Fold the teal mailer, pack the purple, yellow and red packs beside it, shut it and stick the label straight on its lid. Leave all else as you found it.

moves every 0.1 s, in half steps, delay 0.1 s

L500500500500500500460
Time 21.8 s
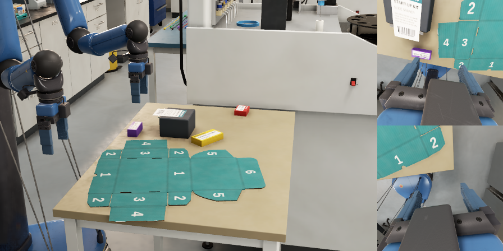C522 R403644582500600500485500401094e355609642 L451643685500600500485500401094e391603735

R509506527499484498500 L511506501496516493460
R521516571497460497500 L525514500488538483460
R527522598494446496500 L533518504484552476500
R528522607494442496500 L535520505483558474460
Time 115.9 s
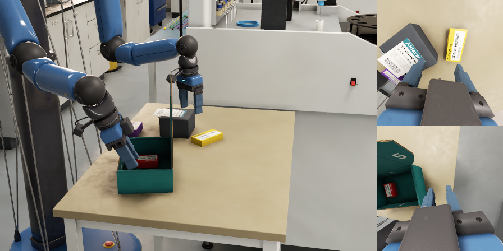C522 R459648562540591515506514401028e382590612 L502658690503600502563499422075e432608724

L545566490496492506500
L520548496
L504516499
hold
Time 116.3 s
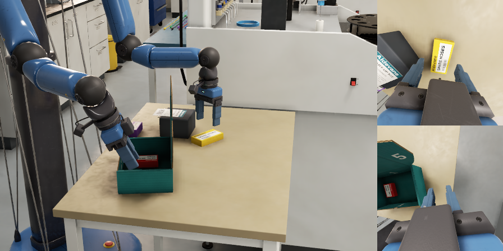C522 R459648562539591515506514401028e382590612 L511668688499600500567500425075e438607722

hold
L495530497
L490560495500498500500
L492564496
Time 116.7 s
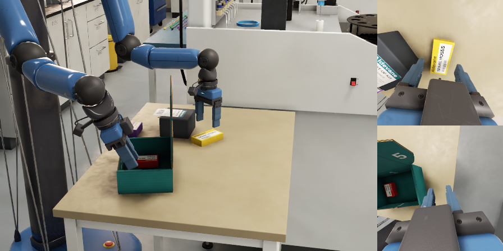C522 R459648562540591515506514401028e382590612 L509673688500600500567500425075e438607722

L497550499500500500496
L500526500
hold
L500498500500500500496
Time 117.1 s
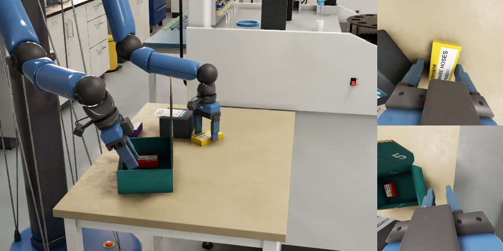C522 R459648562539591515506514401028e382589612 L509682687500600500567500426071e439607721

hold
L500500500500500500496
hold
L498500501500500500496
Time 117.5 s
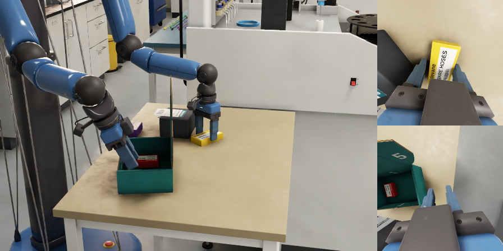C522 R459648562540591515506514401028e382589612 L509682687500600500567500426063e439607721

hold
L500498500500500500496
hold
L500500500500500500496
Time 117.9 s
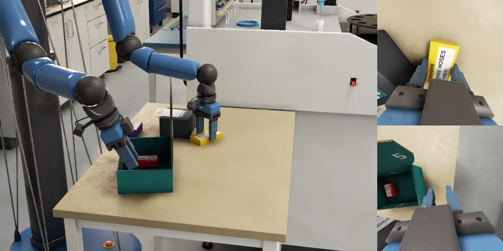C522 R459648562540591515506514401028e382589612 L509681687500600500567500426055e439607721

hold
L500500500500500500496
L500492500
L500454500500500500505
L498414501
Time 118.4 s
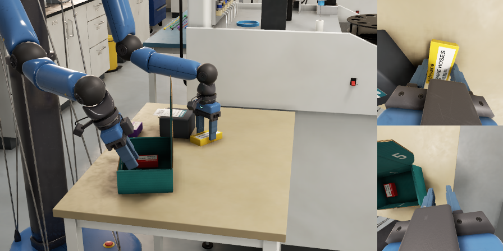C522 R459648562539591515506514401028e382590612 L509680687499600500567500426054e438607722

L490398501
L477402499500502500500
L439428492498508501500
L401460488497512503500
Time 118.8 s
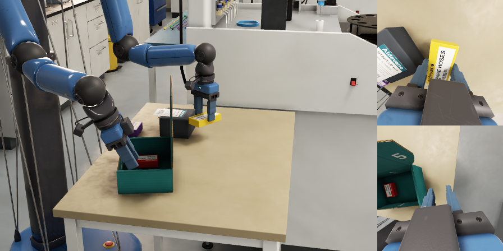C522 R459648562539591515506514401028e382589612 L505659687501600499566499425054e432608724

L384476487497514503500
L380478486497516503500
L382482479497516503500
L387484469497518503500
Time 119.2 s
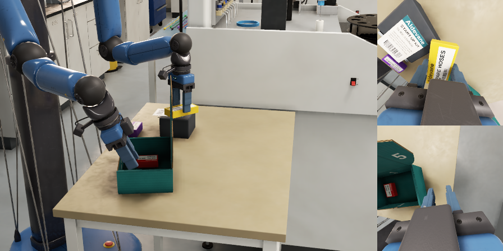C522 R459648562540591515506514401028e382589612 L480653684499600497557498418054e416609733

L399490448497522503500
L418494428496524501500
L441500410498524501500
L464504400500524500500
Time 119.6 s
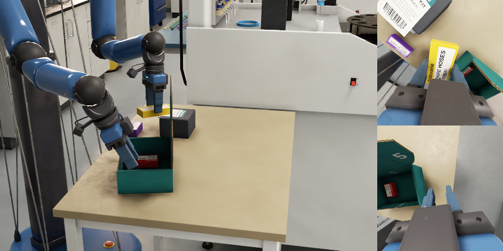C522 R459648562540591515506514401028e382589612 L460651671498600496543497410054e416609735

L485508395502524499500
L499512393502522499500
L508512394500522500500
L512512395499522498500
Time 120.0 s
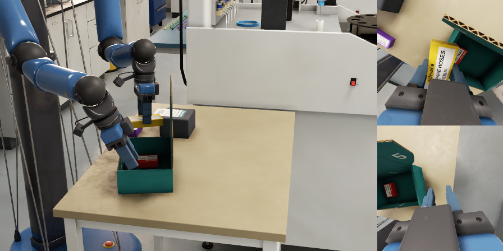C522 R459648562539591515506514401028e382590612 L458654648498600498527499404054e425608718

L512512395501520497500
L513514397501520497500
L513526410499518498500
L510538427499516498500
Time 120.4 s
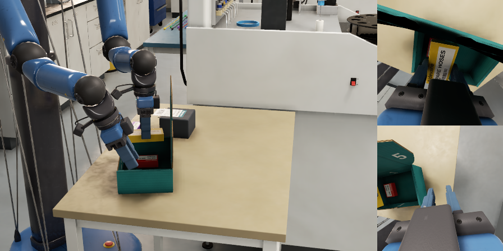C522 R459648562539591515506514401028e382590612 L461657626499600500512500401054e432602698

L505526458
L500508487
hold
hold
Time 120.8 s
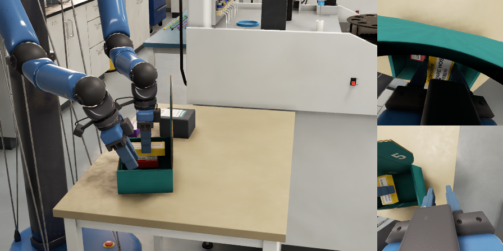C522 R459648562539591515506514401028e382590612 L462662618500600500506500400054e433600693

L501532502
L503566501500502500500
L504572499
L504562499
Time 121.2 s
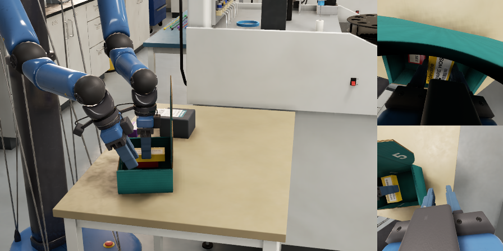C522 R459648562540591515506514401028e382590612 L462671619500600500506500400054e434599692

L501546502
L499530503500500500510
L500514500
hold
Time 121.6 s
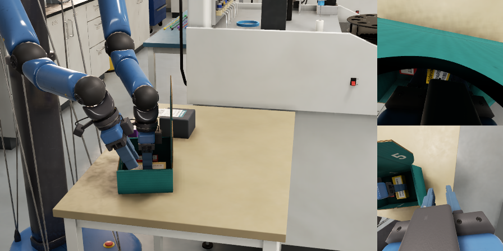C522 R459648562539591515506514401028e382589612 L462681619499600500506500400054e435598690

hold
hold
hold
hold
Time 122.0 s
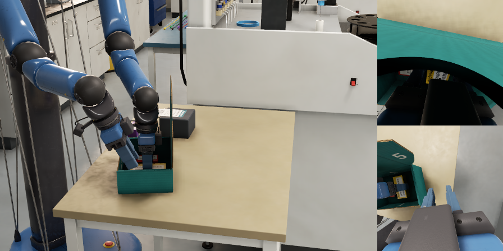C522 R459648562540591515506514401028e382590612 L462681618499600500506500400064e435598690

hold
R499460503 L498456501
R500422500 L499412503499500498496
R500408500 L498404520499498498500
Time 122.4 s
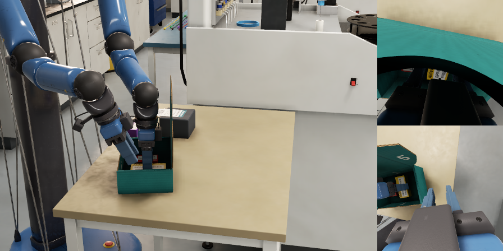C522 R459640562540591515506514401028e381590612 L462671618500600500506500400064e434600693

R499414503 L496414541501494497500
R499448503 L496434571503490495496
R501482502 L496452598504486492496
L494462611506484492500
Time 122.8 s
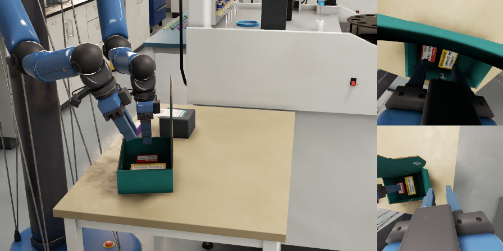C522 R459628562540591515506514401028e382589612 L461656633504600500513500401056e429605706

L494462611506484492500
R500500500 L498464612503484491500
L505466614503482491500
L517472612505482490500
